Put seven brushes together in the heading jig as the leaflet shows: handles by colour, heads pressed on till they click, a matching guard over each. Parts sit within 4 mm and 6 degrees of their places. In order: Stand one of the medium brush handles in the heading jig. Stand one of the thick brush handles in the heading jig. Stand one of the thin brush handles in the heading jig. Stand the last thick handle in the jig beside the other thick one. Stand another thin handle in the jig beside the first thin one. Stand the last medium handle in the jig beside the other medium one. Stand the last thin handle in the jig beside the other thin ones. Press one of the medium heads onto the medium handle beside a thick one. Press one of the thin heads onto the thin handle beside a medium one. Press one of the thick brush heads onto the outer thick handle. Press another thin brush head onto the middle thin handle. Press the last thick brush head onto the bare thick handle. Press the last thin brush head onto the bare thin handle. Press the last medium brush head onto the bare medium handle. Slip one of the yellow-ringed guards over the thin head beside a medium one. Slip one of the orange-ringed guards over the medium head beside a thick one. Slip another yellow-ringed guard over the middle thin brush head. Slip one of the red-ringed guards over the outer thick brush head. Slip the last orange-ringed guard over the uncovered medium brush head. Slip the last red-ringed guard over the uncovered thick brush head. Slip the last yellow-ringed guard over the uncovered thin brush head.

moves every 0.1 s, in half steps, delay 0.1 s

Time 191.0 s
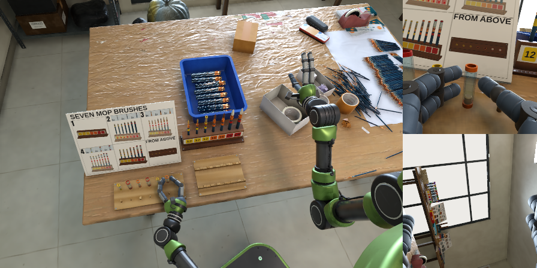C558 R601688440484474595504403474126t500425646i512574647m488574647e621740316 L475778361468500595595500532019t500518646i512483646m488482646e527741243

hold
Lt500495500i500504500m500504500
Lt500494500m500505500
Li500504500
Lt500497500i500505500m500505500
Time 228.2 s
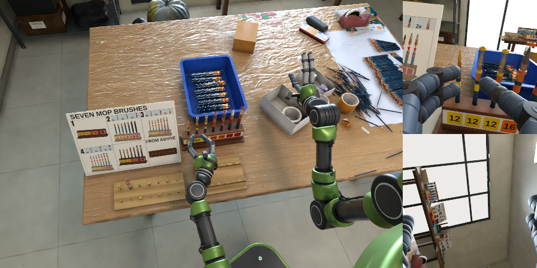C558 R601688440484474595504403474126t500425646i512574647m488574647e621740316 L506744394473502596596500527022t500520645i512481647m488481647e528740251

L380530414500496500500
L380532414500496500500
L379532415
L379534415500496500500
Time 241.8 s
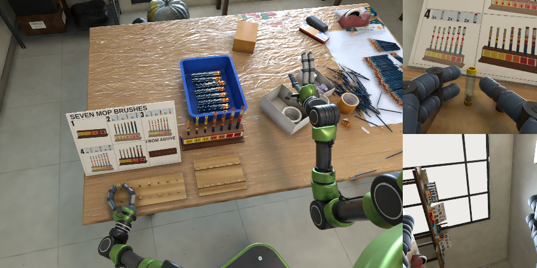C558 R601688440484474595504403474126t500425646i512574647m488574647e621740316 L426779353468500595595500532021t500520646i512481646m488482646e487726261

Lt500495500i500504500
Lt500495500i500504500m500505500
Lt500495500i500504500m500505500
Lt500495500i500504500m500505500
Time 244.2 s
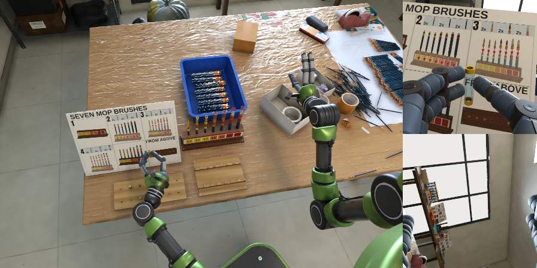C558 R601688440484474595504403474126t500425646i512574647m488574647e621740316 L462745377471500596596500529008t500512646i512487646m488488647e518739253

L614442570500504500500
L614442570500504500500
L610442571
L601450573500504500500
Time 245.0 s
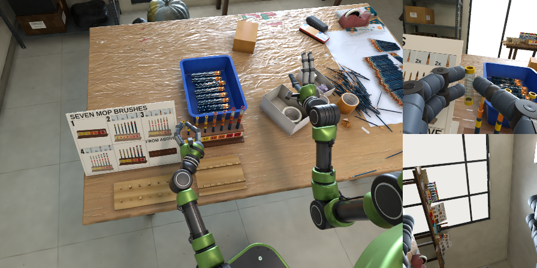C558 R601688440484474595504403474126t500425646i512574647m488574647e621740316 L494730401474500596596500526008t500512646i512487646m488488647e523737262

L512500547
L504500525
L503500510
hold
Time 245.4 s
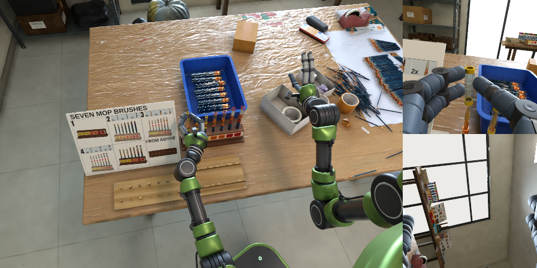C558 R601688440484474595504403474126t500425646i512574647m488574647e621740316 L497730410474500596596500526008t500512646i512487646m488488647e522735270

hold
hold
L499502498501502502500
L499508498500502503500
L499518498
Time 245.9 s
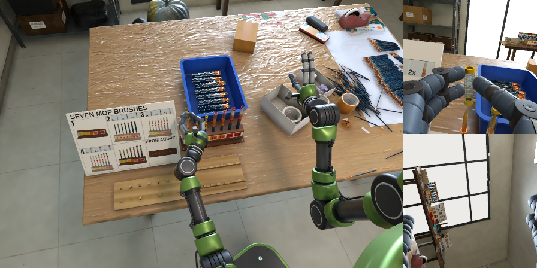C558 R601688440484474595504403474126t500425646i512574647m488574647e621740316 L497729411474500597597500526008t500512646i512487646m488488647e522734270

L499528498498500504500
L499538496
L500546497
L500548497
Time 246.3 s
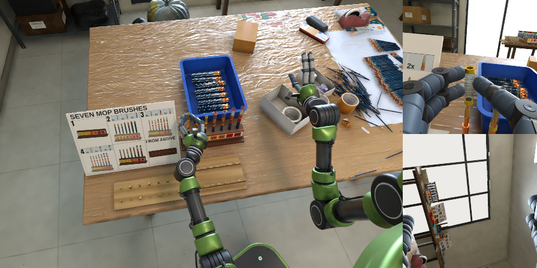C558 R601688440484474595504403474126t500425646i512574647m488574647e621740316 L497733411475500597597502525008t500512646i512487646m488488647e521734270

L500544497
L500532497
L500522497
hold
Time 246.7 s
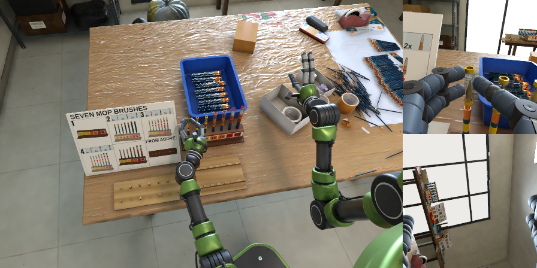C558 R601688440484474595504403474126t500425646i512574647m488574647e621740316 L497741411474500597597502525008t500512646i512487646m488488647e521734270

hold
hold
hold
Lt500497499i500502499m500503499
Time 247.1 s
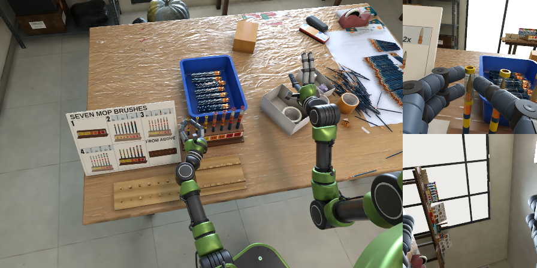C558 R601688440484474595504403474126t500425646i512574647m488574647e621740316 L497742411474500597597502526008t500512646i512487646m488488647e521734271

Lt500499500i500500501m500501500
Lt500502500i500498500m500498500
Lt500503500i500497500m500497500
Lt500503500i500497500m500497500
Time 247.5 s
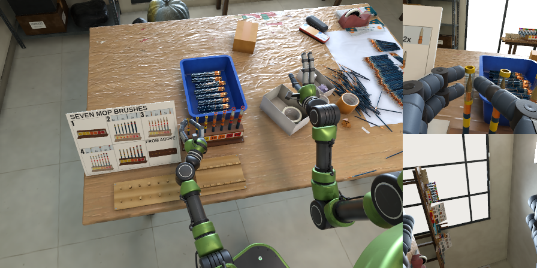C558 R601688440484474595504403474126t500425646i512574647m488574647e621740316 L497742411474501597597502526010t500513646i512486647m488487647e521734271

Li500498500
Lt500503500i500500499
Li500501500
L501498494
L502498486
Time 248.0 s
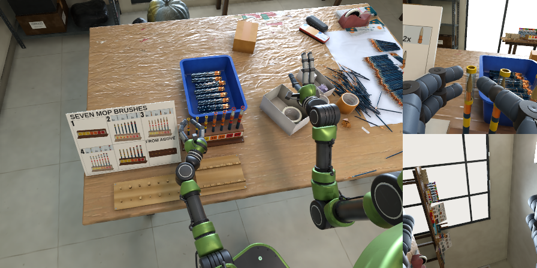C558 R601688440484474595504403474126t500425646i512574647m488574647e621740316 L497742411474501597597502526016t500517646i512484646m488484647e521734271

L508496471
L515492452497500500500
L530484435490502497500
L553472425482504494500
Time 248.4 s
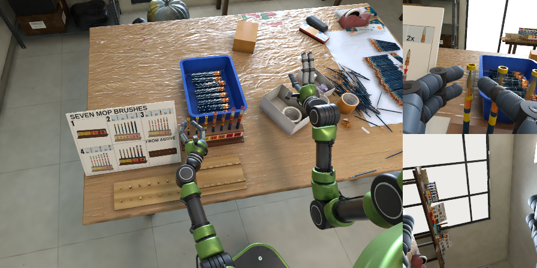C558 R601688440484474595504403474126t500425646i512574647m488574647e621740316 L498742408474501597597502526016t500518646i512484647m488484647e523736267

L573458422474506493500
L590448421467508491500
L594444423464508490500
L596444424461508490500
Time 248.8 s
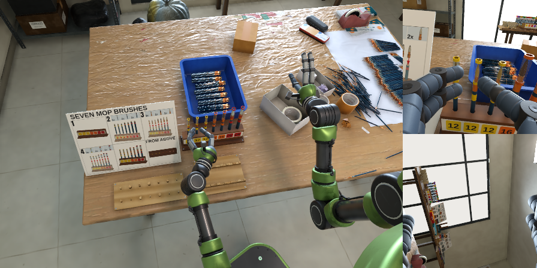C558 R601688440484474595504403474126t500425646i512574647m488574647e621740316 L508737396478514597597502522016t500518646i512484647m488484647e527739256

L585450433466506489500
L566460448473506491500
L544474465482504494500
L523486481
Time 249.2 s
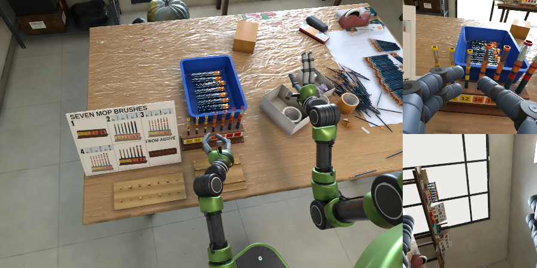C558 R601688440484474595504403474126t500425646i512574647m488574647e621740316 L522730385483533593598500518016t500518646i512484647m488484647e530740250

hold
hold
hold
L500498497
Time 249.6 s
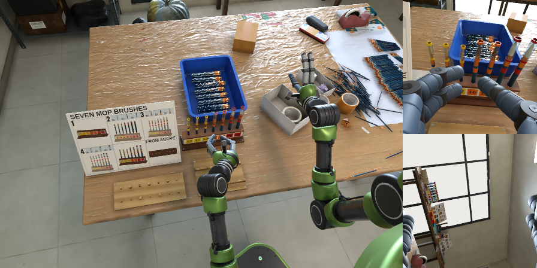C558 R601688440484474595504403474126t500425646i512574647m488574647e621740316 L525728383484537592598500517016t500518646i512484647m488484647e530740250

hold
hold
hold
hold
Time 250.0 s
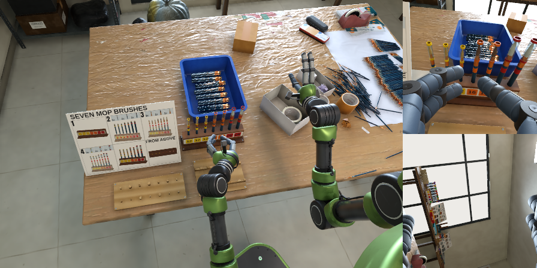C558 R601688440484474595504403474126t500425646i512574647m488574647e621740316 L525728383484537592599500517016t500518646i512484647m488484647e530740250

hold
hold
hold
hold
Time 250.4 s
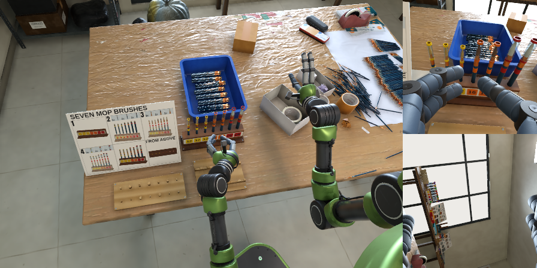C558 R601688440484474595504403474126t500425646i512574647m488574647e621740316 L525728383484537592599500517016t500518646i512484647m488484647e530740250

done
